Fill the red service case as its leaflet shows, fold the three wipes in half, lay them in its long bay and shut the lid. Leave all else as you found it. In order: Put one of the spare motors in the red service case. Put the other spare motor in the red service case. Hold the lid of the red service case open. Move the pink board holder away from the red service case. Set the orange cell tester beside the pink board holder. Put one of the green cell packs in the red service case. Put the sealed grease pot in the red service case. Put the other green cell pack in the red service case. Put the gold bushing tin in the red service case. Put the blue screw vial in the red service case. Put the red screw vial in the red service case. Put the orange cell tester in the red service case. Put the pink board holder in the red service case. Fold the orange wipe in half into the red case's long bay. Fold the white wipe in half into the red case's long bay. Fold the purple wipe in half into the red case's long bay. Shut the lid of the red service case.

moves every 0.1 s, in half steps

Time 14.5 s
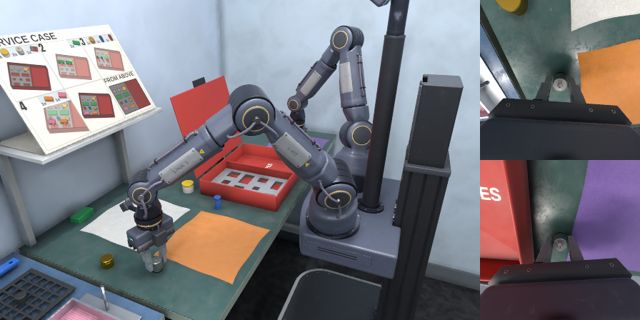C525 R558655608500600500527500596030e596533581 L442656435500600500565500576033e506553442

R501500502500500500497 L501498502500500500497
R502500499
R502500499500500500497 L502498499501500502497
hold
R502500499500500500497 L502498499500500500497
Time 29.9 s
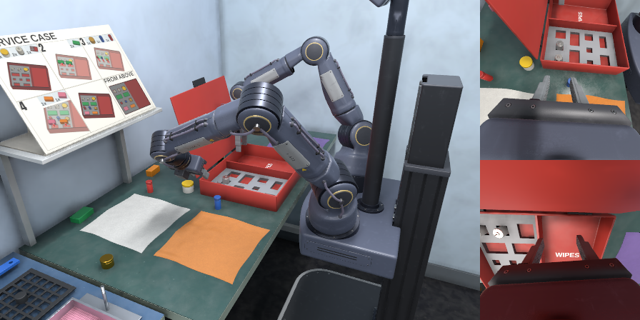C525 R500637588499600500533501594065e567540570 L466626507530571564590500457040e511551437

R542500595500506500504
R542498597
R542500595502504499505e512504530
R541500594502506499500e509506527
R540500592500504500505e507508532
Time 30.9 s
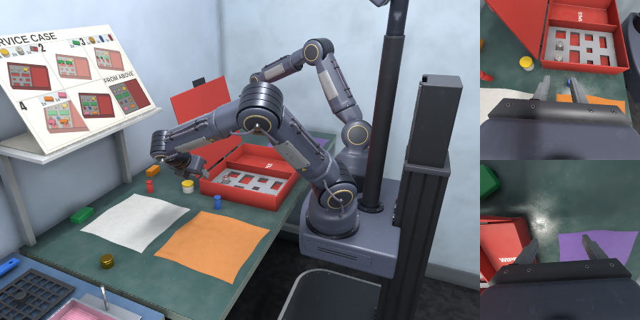C525 R521637639499600500541501591088e573544590 L466626507530571564590500457040e512551437

R533500577502504499500
R525500557
R517500540500502500500
R510498520
R505498506500500500503
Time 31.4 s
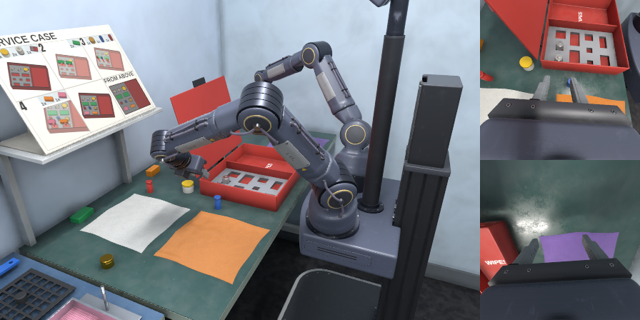C525 R526638650500600499543501590088e573547596 L466626507530571564590500457040e512551437

hold
hold
hold
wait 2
R502496499 L502494499
R502484499e496486497 L502484499e498486501
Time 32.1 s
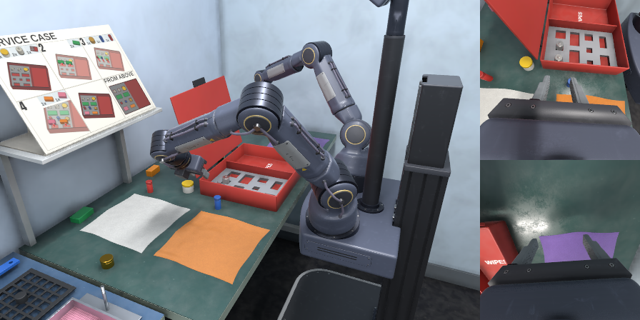C525 R526637650500600499543501590091e573547596 L466626507530571564590500457040e512551437

R502468499e495468498 L502468499e498470501
R500452500e497456499 L502454499e498458501
R502444499e502454499 L502444499e501454502
R502448499e502456499 L502446499e501456502
R502454499e499458498 L502454499e498458501
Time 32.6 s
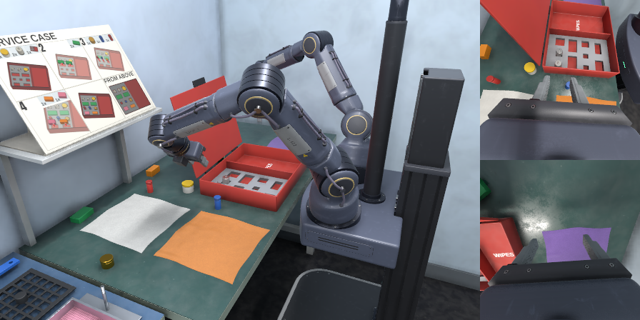C525 R526626650500600500543500590091e573537595 L466614507530571564590500457040e512540437

R502458499e497458499 L502458499e497460499
R502458499e498458501 L502458499e496460500
R502456499e498458501 L502456499e498458501
R502458499e498458501 L502458499e496458502
R502468499e495460503 L503466501e494462501
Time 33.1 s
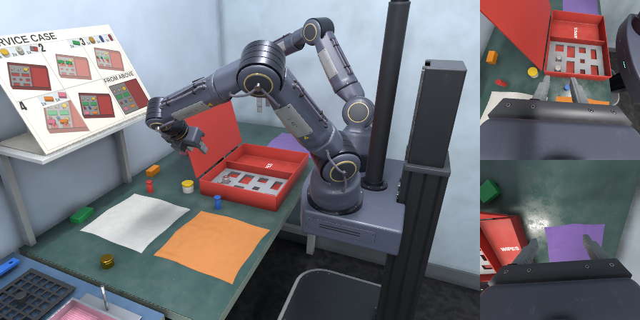C525 R526615650500600500543500590091e573525595 L466603507530571564590500457040e512529437

R502484499e495476503 Le493478499
L502496499
hold
hold
hold
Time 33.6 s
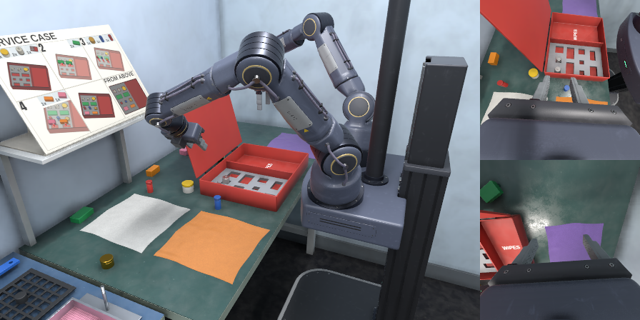C525 R526613650500600500543501590091e573522595 L466601507530571564590500457040e512526436

hold
B501507500
B504520500
B506533500
B506535500
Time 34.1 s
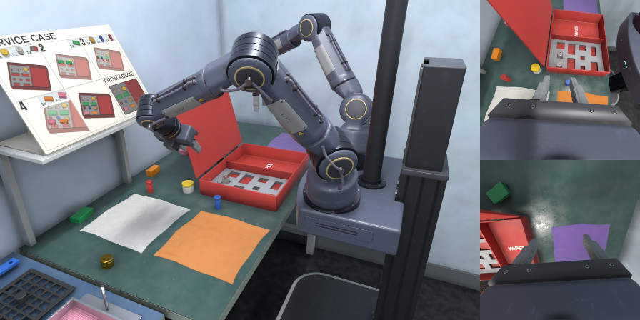C525 R520613642500600499543501590091e568522589 L460601499530571564590500457040e507526430

B504525500
hold
hold
hold
hold
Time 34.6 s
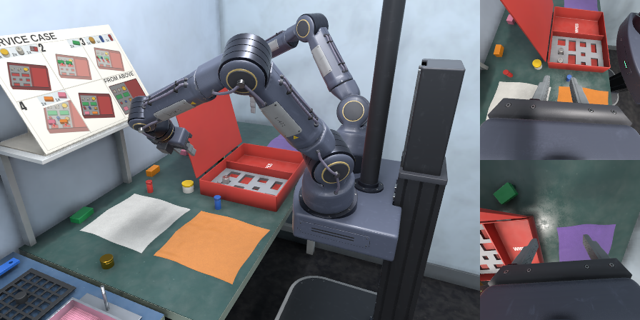C525 R518613639500600499543501590091e565522584 L459601496530571564590500457040e504526425

hold
hold
hold
hold
L498500510507500497500
L494502520514498491500
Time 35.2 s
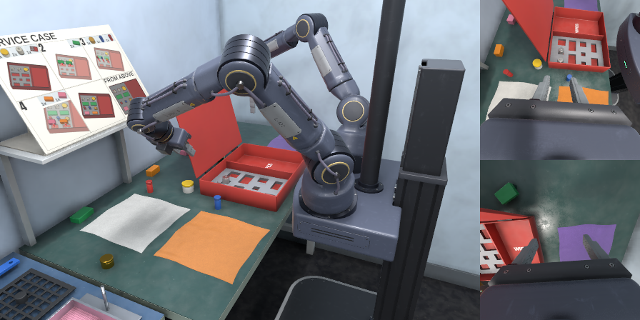C525 R518613639500600500543501590091e565522584 L458601496531570565590500457040e503527425

L488502530520498486500
L484502536525498483500
L486502540527498482500
L486502540526498481500
L484502541527498482500
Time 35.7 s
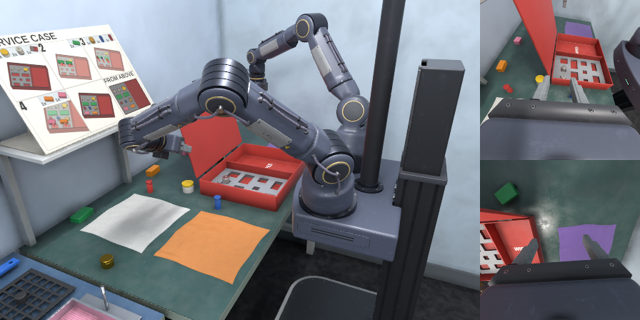C525 R518613639500600500543500590091e565522584 L454602506539549578591495458040e492538425

L483502539527498482500
L484502536527498482500
L484502536525498483500
L486502536524498482500
L486500536526498481500
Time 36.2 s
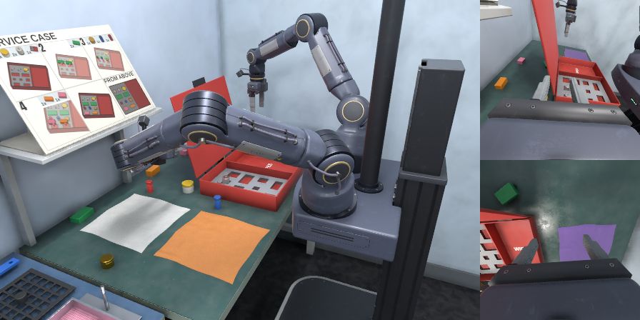C525 R518613639500600500543500590091e565522584 L449603516543522587590490458040e481553426

L487498533527498482500
L488498535525498483500
L489500545518498487500
L491502555510498493500
L496500551
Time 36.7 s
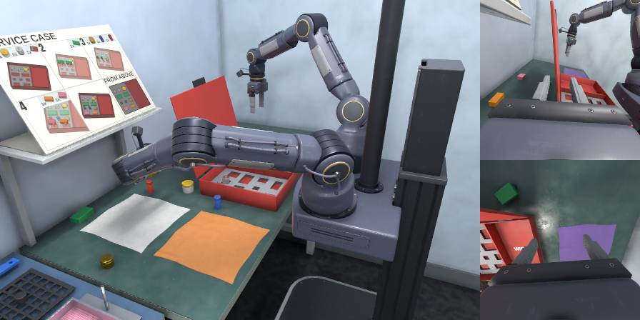C525 R518613639500600500543500590091e565522584 L446604527544500590589486457040e475567431

L500500536
L500498518
hold
hold
hold
hold
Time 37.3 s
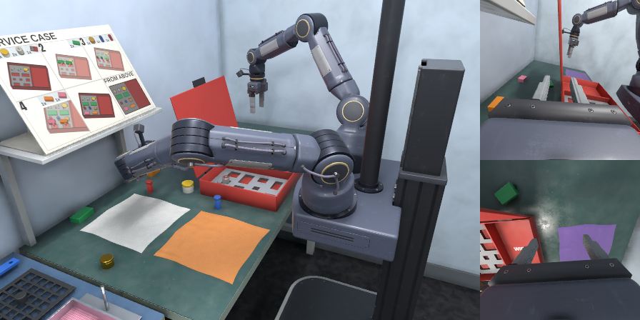C525 R518613639500600500543501590091e565522584 L445604532543500590589486457040e474568434

L507498505500500500496
L511498514
L515498522
L517498525
L519498526502500499497
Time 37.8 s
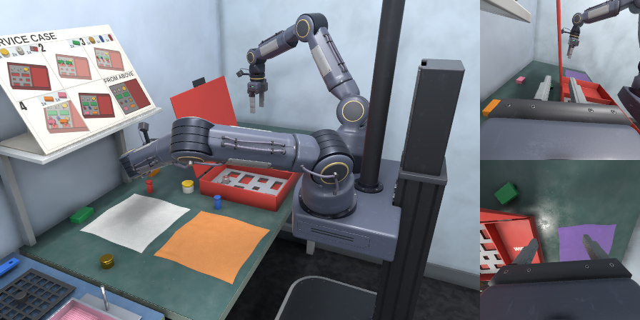C525 R518613639500600500543501590091e565522584 L448604537543500590589486457033e473568436

L520498528
L518498527500500500497
L514498524
L511500519500500500497
L508500512
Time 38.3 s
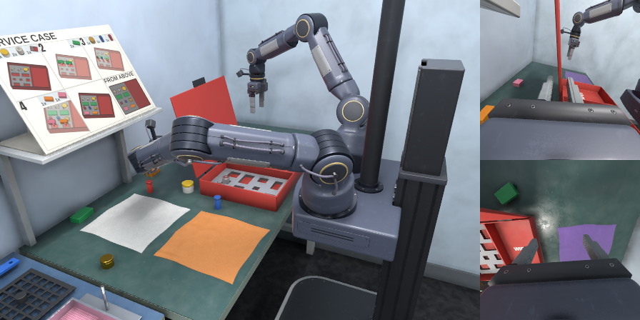C525 R518613639500600500543501590091e565522584 L451604544543500590589486457027e473568439

L504498505500500500497
hold
L502498499501500502497
hold
L502498499500500500497
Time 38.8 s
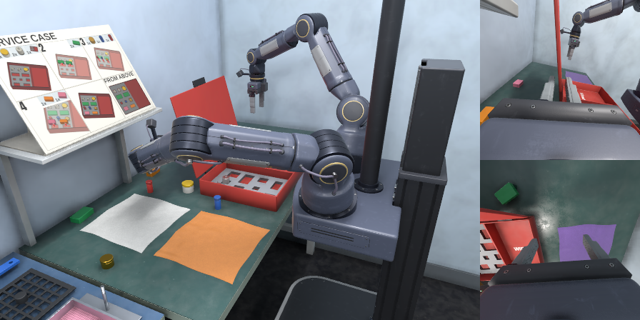C525 R518613639500600500543501590091e565522584 L452604544543500590589487457018e473568439

hold
L504498498
L509498496501500502500
L513494494501500506500
L518492491503500510500
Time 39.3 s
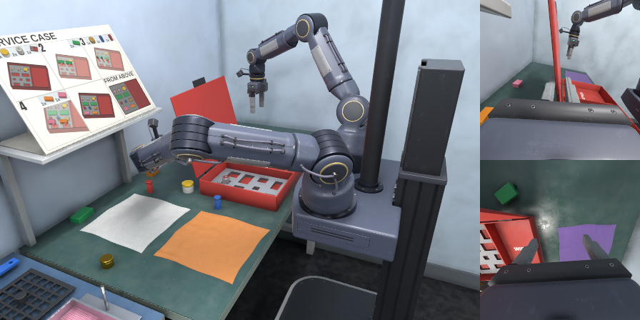C525 R518613639500600500543501590091e565522584 L453603544543501590590489457018e473567438

L525492488505500511497
L532492484506500513500
L536494483507500514500
L538496482508500516500
L538498482508500516500
